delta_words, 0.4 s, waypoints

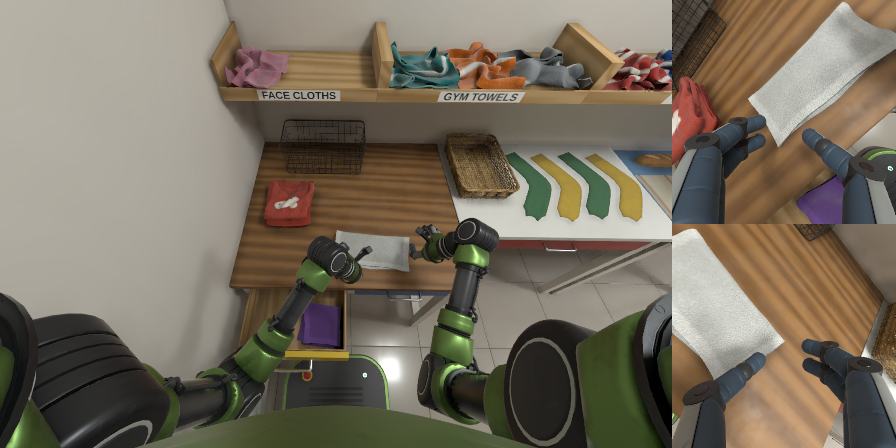R 276 748 417, -12 75 65, 62 -45 64, 39, tips 0 -29 145, 12 27 147, -12 27 146. L 43 752 352, 9 78 61, 59 45 -67, 39, tips 0 29 145, 12 -28 147, -12 -27 147. Base. Head 0 57. Camera 1639, 0 84 54, 100 0 0

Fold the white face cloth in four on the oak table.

R right 5 up 4 away 31 tipnear 15 cw 22 tipleft 13 open 1t500500500i500501500m500501500 L right 63 up 2 away 5 tipnear 7 ccw 17 tipright 7 open 1t500500500i500499500m500499500 B500500500 E500500
